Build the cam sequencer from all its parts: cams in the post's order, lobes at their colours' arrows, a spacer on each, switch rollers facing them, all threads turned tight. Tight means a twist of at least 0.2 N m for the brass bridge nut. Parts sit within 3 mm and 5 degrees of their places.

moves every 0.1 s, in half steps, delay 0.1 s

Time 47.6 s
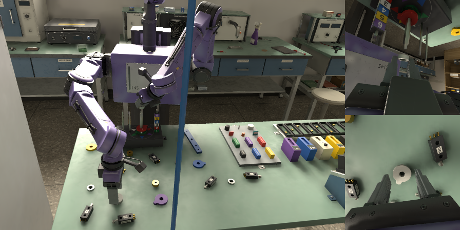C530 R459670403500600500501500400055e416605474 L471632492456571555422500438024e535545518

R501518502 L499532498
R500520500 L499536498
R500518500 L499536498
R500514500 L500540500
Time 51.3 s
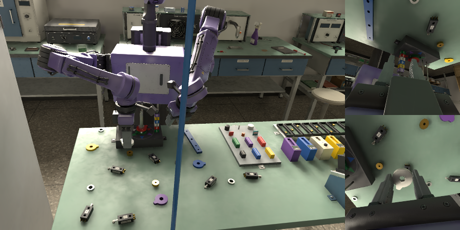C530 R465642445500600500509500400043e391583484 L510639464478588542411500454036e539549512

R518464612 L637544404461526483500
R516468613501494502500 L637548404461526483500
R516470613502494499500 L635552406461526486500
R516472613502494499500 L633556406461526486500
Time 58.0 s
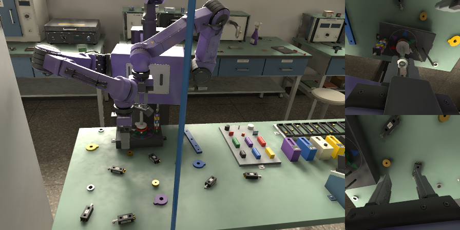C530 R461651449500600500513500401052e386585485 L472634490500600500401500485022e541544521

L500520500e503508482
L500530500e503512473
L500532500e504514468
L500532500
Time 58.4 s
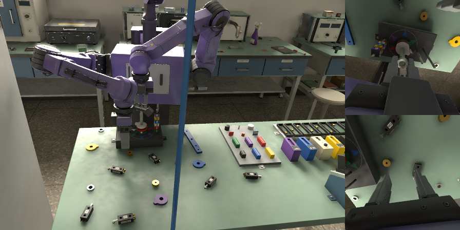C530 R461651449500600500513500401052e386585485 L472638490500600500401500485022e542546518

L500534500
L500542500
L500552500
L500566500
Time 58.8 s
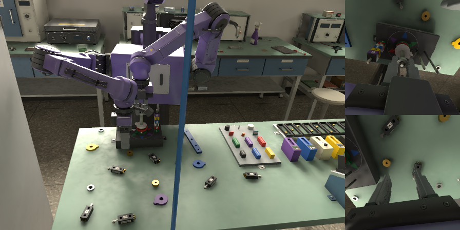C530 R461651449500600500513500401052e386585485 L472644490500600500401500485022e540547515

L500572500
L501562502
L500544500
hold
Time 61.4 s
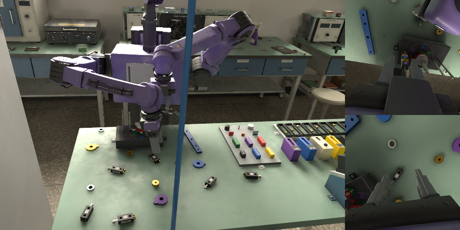C530 R496655450521598497484500401055e404594477 L499633483499600500401499485035e573556518

R602526498492536473500 L667514457e640604539
R602526501492536473500 L667516457e629612547
R602528501490536474500 L669520459e616626548
R601530500490536474500 L667524457e600628554
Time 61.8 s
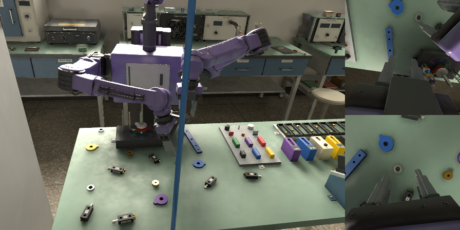C530 R511659450532594488466500406055e412600475 L525635476499600500401499485035e594573524

R601532500489534475500 L667530457e583628555
R598534500487532476500 L666538456
R589534502490524482500 L660550458
R576534502492516488500 L650560462
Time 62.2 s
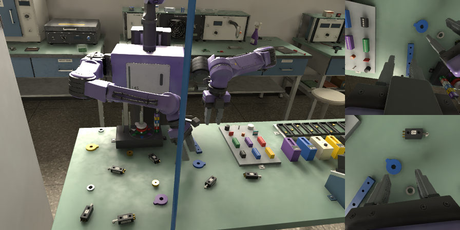C530 R526664450540589477450500413055e422605475 L550640470499600500401499485035e605592533

R557528501 L618564471
R537524500496504495500 L581560480
R518514500 L543544489
R507508499
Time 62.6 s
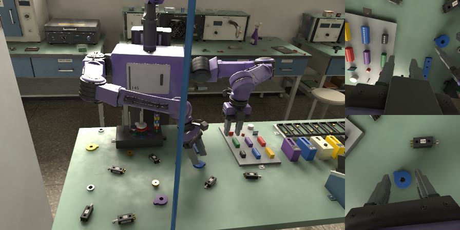C530 R534668450542587474447500415055e428608475 L566649466499600500401499485035e608603538

hold
hold
hold
R500512500500504500500
R501522502502508499500
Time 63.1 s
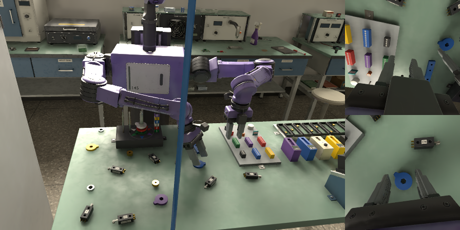C530 R534669450542587473447500415055e429608475 L566650466500600500401500485035e608603538

R501528502
R501526502502506499500
R500518500
R498510501500502500500
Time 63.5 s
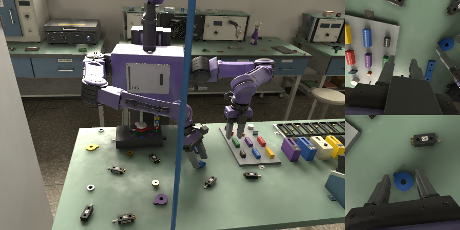C530 R534673450542587472444501417055e429611476 L566650466500600500401500485035e608603538

hold
hold
hold
R500500500500500500460
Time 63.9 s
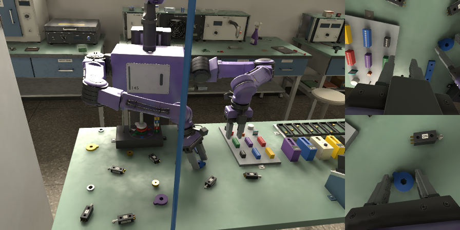C530 R534673450542587472443501418055e429611476 L566650466500600500401500485035e608603538

R500500500500500500460
R500500500500500500460
R500500500500500500490
R500498500500500500490
R500494500500500500490
R497486500
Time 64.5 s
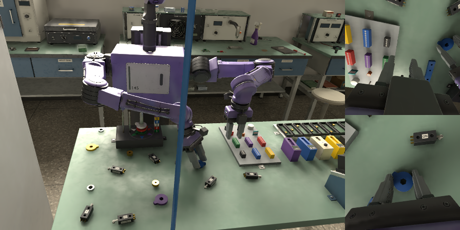C530 R534673450541587472443500418043e430611476 L566650466500600500401500485035e608603538

R491460505500502500500
R478432511500508500500
R459404526500526500500e465438499
R435390541500548500500e457422503 L498498501
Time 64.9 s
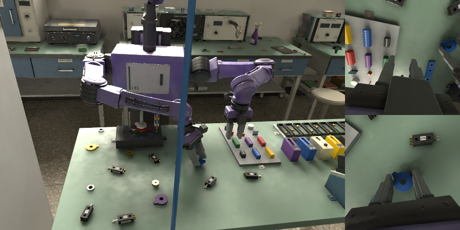C530 R533667451541586471442501419043e427606475 L566651466500600500401500485035e608603538

R411388554501572502500 L486496499
R394394564501588502500 L469494495500502500500
R382406571500598503500 L433500484500508500500
R374416575498604501500 L398512475500516500500
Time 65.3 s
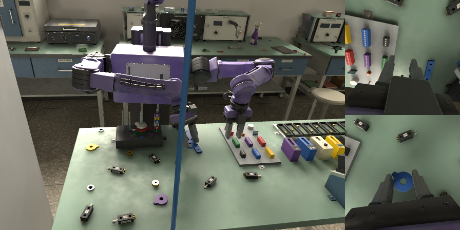C530 R520650459529587459417501444043e420592477 L564650465500600500401500485035e608600535

R369426578498606501500 L366526468500530500500e450410403
R366432580498608501500 L347540464500542500500e433418383
R363442583501608502500 L337550462500552503500e419438371
R361448584501606502500 L334558462500556503500e407458366
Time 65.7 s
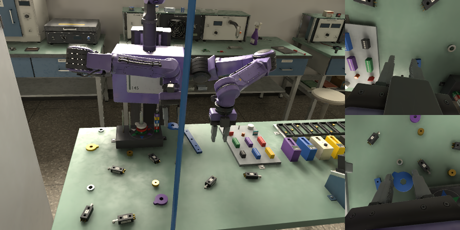C530 R500639470503586450400501496043e416578482 L545654460501600500400501500035e598586519

R361456584501596502500 L337566462500556503500e398478368
R364464581500582503500 L344572464500552503500e395496377
R386480570500558503500 L373570473498538504500e412510402
R413494552 L406560481498524504500e433516429
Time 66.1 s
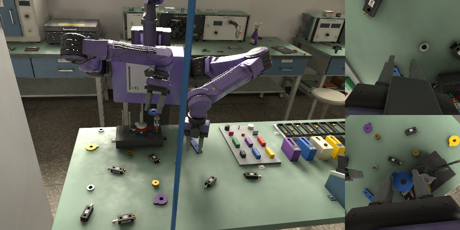C530 R479632483479587454410501543043e410572486 L521663454501600501404501528035e583583499

R448502532501516502500 L445542489e462514459
Le480510480
R491502508501504502500
hold
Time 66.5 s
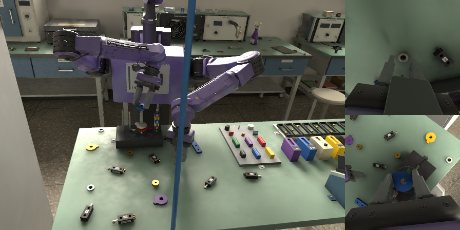C530 R471632488474587457415501552043e406572486 L512670452500600500406500535035e578585494

hold
hold
R500510500 L500506500
R501522502 L500512500
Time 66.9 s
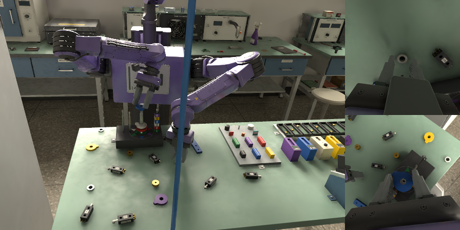C530 R471632488474587457415500553043e406572487 L512670452500600500406500535035e578585494

R501532502 L500518500
R501538502 L500520500499500498500
R500540500500500497500 L500518500
R500544500 L500514500
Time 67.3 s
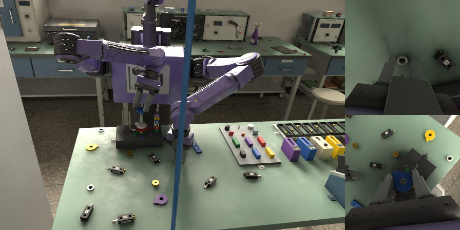C530 R471638488474587457415500553043e407574485 L512673452500600500406500535035e577586494

R500562500 L498512501
R500576500500500500500 L500510500
R500570500 L500508500
R500550500
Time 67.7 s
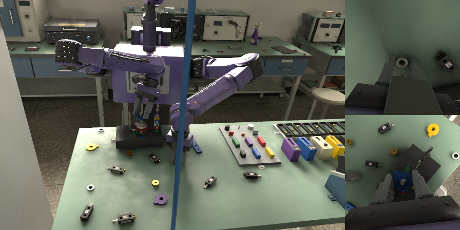C530 R471648488474587457415501553043e409580481 L512675452500600500406500535035e577586493

R500528500
hold
hold
hold
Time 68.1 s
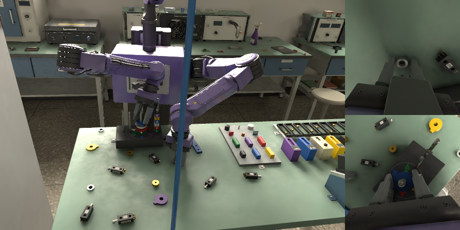C530 R471651488474587457415501553043e410582480 L512675452500600499406500535035e577586493

hold
R500500500500500500512 L500500500500500500465
hold
hold
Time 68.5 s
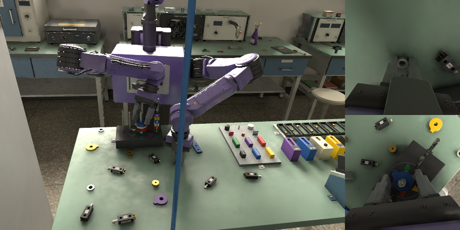C530 R471651488474587457415501553055e410582480 L512675452500600500406500535024e577586493

hold
R498496501 L500498500
R498492501 L500494500
R500474500 L498482501
R500446500 L498468504
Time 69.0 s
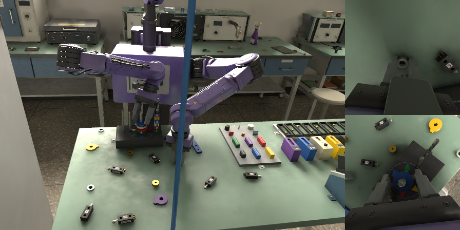C530 R471650488474587457415501553055e410581481 L512674452500600500406500535024e577586493

R500420500 L491446511e502480511
R498404501 L482424519e502468517
R487412498 L470408529e495458518
R468434491502502499500 L459402541e486450520
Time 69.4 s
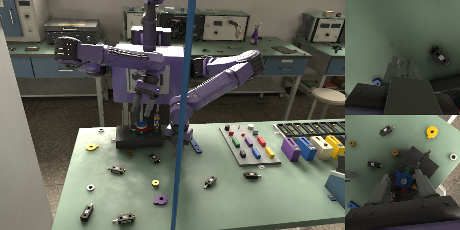C530 R471637488474587457415501553055e406574484 L510664454500600499406500535024e578582496

R435462480507504496500 L447404552
R400486468515506490500 L438410560503502500500
R372508457524510485500 L430416566
R356528453528512481500 L426422570
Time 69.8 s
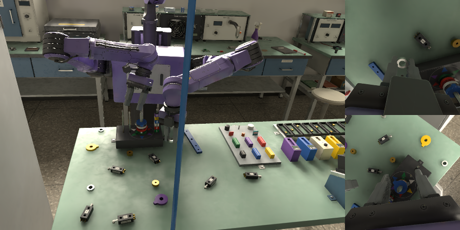C530 R458633484477590463416501555055e389576488 L501650462500600499407500536024e574573499

R353546453531514478500 L421430574e454448511
R357564455533514477500 L421436577e450452509
R367584460533514477500 L418442579e444454509
R379604462533514477500 L417448581e438454511
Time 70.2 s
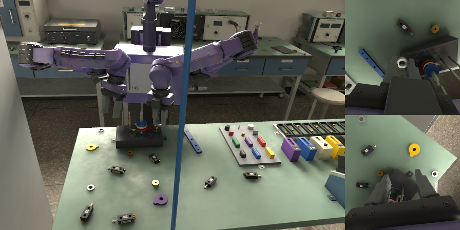C530 R437641476487597481421501561055e361591501 L489640474500600500407500536024e566565500

R399622469530512477500 L417456581500502500500e435456511
R420636475528512478500 L418466579e435462511
R444632485522510483500 L430478569
R467612492 L448492553
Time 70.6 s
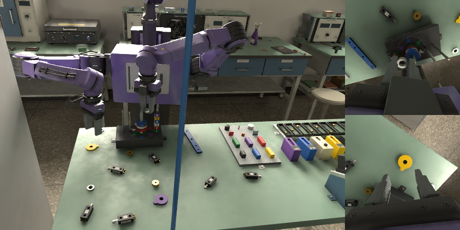C530 R423660472498600498425500566055e350604512 L476634486501600499407501537024e556558502

R483578496506504495500 L466502535
R496544498
hold
R500506500
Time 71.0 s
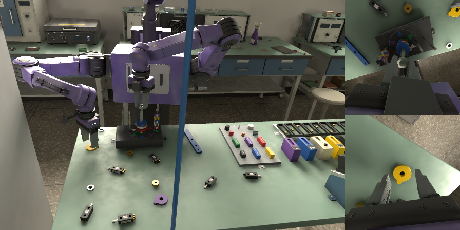C530 R421670471500600500426500567055e349608514 L472634490500600500407500537024e552557502

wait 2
R500500500
R500504500 L500504500
R500508500 L500516500
R501514502 L500526500
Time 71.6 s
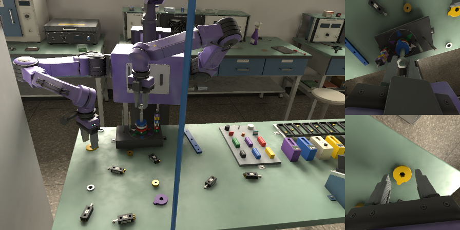C530 R421670471500600500426500567055e349608514 L472634490500600500407500537024e552557502

R503518500 L500532500
R503518500 L502536499
R503516500 L500536500
R500514500 L502546499e491514481
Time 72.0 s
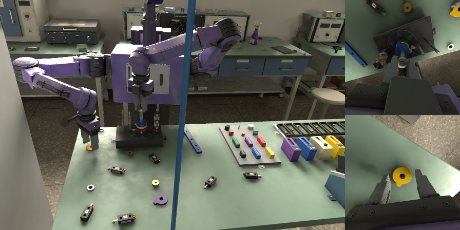C530 R421673471500600500426500567055e349609513 L472639490500600500407500537024e551558501

R500512500 L500560500e488520474
R500510500 L500564500e488522474
R500506500 L500554500
L500534500
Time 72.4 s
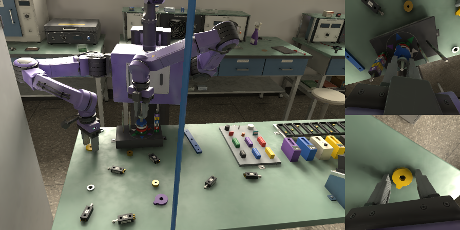C530 R421675471500600500426500567055e349609513 L472647490500600500407500537024e549561497

hold
hold
L500502500
hold
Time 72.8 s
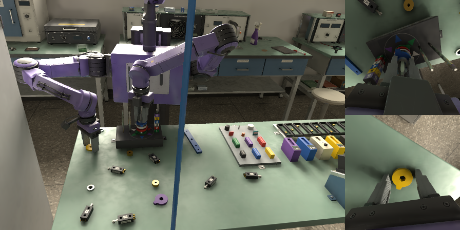C530 R421675471500600500426500567055e349609513 L472651490500600500407500537024e548562496

hold
R500500500500500500460 L500500500500500500531
R500500500500500500460
R500500500500500500460
R500500500500500500490
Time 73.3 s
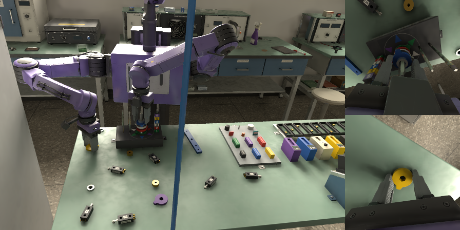C530 R421675471500600500426500567043e349609513 L472651490500600500407500537055e548562496

R500498500498500501490 L500498500
R500492500498500501490 L501492502
R501484502 L501474502
R501472502 L500446500
R504454502500498500500 L500424500e520480525
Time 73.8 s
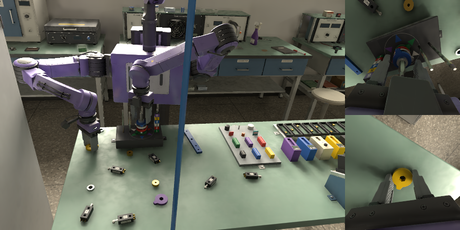C530 R421674471500600500426500567043e349608513 L472649490500600500407500537055e549560498

R505434503500494500500 L499414498e520480525
R512416505502482499500 L505428485
R519402507502466499500 L512452463500502500500
R530394511502450499500 L522480431500510500500
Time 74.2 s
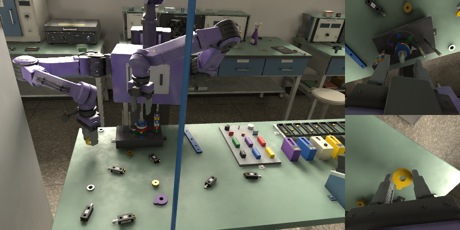C530 R422664472500600500423500564043e349605513 L472637489500600500407500537055e552558501

R539394514500438500500 L530500394500524500500e525540468
R550398518500432500500 L537514369500538500500e526560451
R558404521501428502500 L543526351500550500500e525574444
R569410525501428502500 L546534346500556500500e519578443
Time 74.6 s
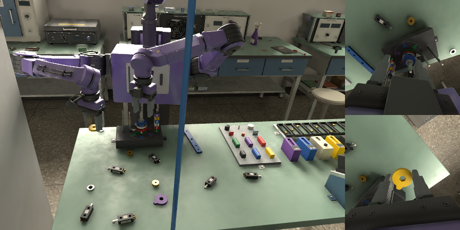C530 R428648474500600499407500536043e353597509 L476636474500600500412500548055e556565495

R577418528503426500500 L547540344499560498500e514582446
R586428531502426499500 L546542346499562498500e506584447
R593440533502426499500 L546546346497564500500e498586449
R598450536500428500500 L544552347498564501500e488586452
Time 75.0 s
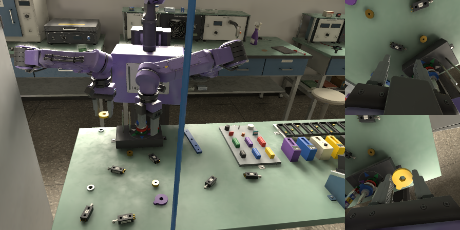C530 R440635478500600500400500498043e361589502 L483642450500600501432499573055e557578487

R602462538500428500500 L544558347498564501500e477586456
R606474540502430499500 L544564350497564500500e466586458
R609486540502432499500 L543570354497564500500e455590460
R605500538500440497500 L539580362497558500500e446592465
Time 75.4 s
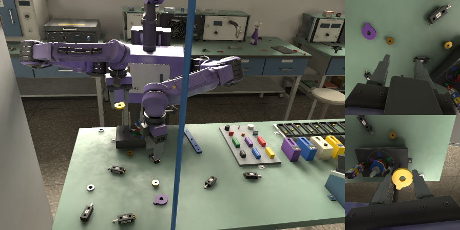C530 R455629484499600500408499460043e375583493 L490650427499600501460499592055e553591480

R597514535500454497500 L536592371497550500500
R577524528500470497500 L528594396497536500500
R551530519 L520586429497524500500
R529526509 L511564461
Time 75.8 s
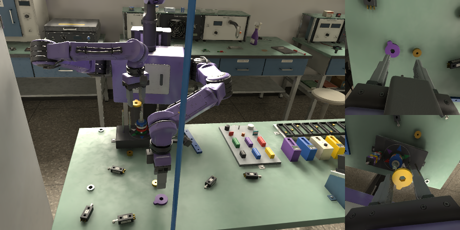C530 R469631489499600500421500439043e387581486 L496664408500600501484499599055e543604476

R512518505 L503538482
hold
hold
hold
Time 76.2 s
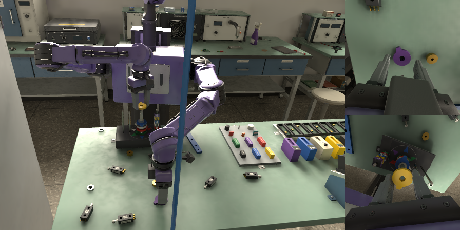C530 R472634490500600500422500438043e388582485 L497670405500600500488500599055e541607475

hold
R500510500500498500500 L500500500
R500520500
R500528500
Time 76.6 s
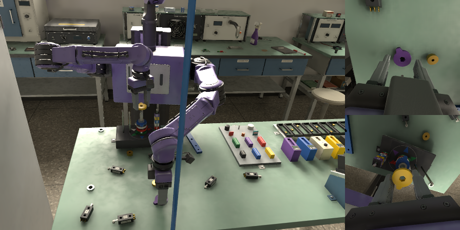C530 R472635490500600500422500438043e388583485 L497670404500600500488500599055e541607476

R500532500498498501500
R500532500
R500536500
R500544500500500500500
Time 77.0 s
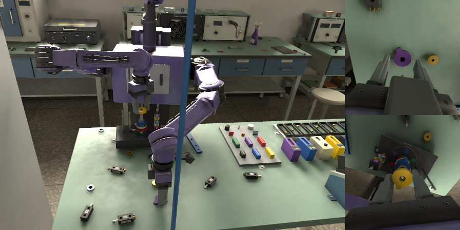C530 R472640490500600500422500437043e388585484 L497670404500600500488500599055e541607476

R500554500
R500550500
R500538500
R500522500
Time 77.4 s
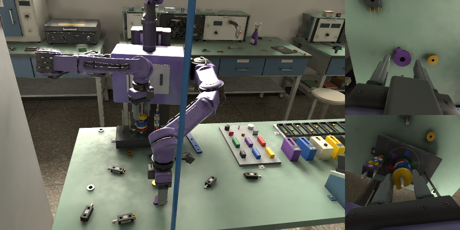C530 R472647490500600500422500437043e389588483 L497670404500600500488500599055e541607476

hold
hold
hold
hold
R500500500500500500510
